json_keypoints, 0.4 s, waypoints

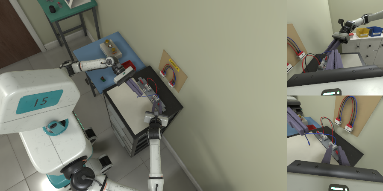R 584 -79 72, 61 62 -50, 71 -70 0, 24. L 511 8 135, 18 -96 -23, -98 -18 0, 3. Base. Camera 191 -350 1128, 30 31 -90, 83 -56 8
{"right": {"points": [511.3, -152.8, 132.0, 568.7, -63.5, 71.8, 599.8, -94.2, 71.9]}, "left": {"points": [489.2, 123.1, 162.3, 499.4, 6.2, 134.6, 521.6, 10.3, 134.7]}, "base": [0.0, 0.0, 0.000]}

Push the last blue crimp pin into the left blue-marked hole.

{"right": {"points": [410.6, -101.9, 120.5, 465.0, -4.3, 71.7, 497.8, -33.2, 70.0]}, "left": {"points": [489.4, 123.1, 161.9, 498.1, 5.9, 134.3, 523.5, 10.7, 134.3]}, "base": [-0.1, 0.0, 0.000]}
